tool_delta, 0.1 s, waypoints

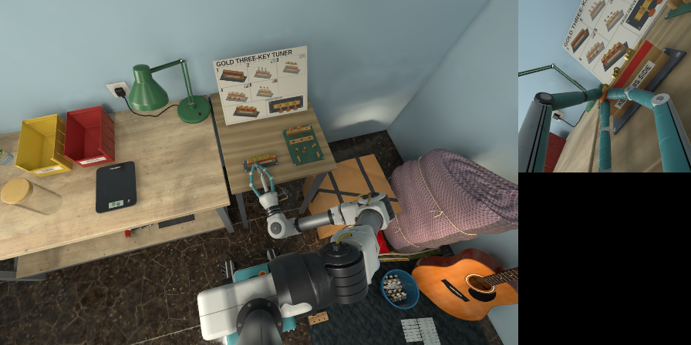R -16 997 483, -32 -1 95, 2 100 2, 6, tips 0 -10 199, 8 5 199, -7 5 199. Base. Camera 1051, 0 91 41, 100 0 0

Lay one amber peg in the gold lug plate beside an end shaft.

R500500500500500500494t500506498i499496500m503495498 B500500500
